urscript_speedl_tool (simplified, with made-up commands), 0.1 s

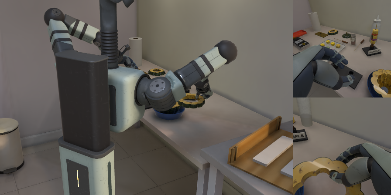R 284 617 1546, -30 81 50, 89 4 46, 24, tips 13 22 104, 20 58 105, 5 60 105, -8 36 47. L -56 488 1624, 68 74 0, 0 0 -100, 25, tips 13 -21 104, 20 -58 106, 5 -58 105, -9 -34 55. Base. Camera 747, 0 37 93, 100 -1 0

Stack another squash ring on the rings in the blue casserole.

right: speedl(in_tool([0.079, -0.147, 0.048, 0.32, 0.01, -0.36]), a=5)
right: rq_move(226)
right: set_thumb([0.000, 0.000, 0.000])
right: set_index([0.000, 0.000, 0.000])
right: set_middle([0.000, 0.000, 0.000])
right: set_ring([0.000, 0.000, 0.000])
left: speedl(in_tool([0.000, 0.000, 0.000, 0.00, 0.00, 0.00]), a=5)
left: rq_move(174)
left: set_thumb([0.000, 0.000, 0.000])
left: set_index([0.000, 0.000, 0.000])
left: set_middle([0.000, 0.000, 0.000])
left: set_ring([0.000, 0.000, 0.000])
set_base([0.000, 0.000, 0.00])
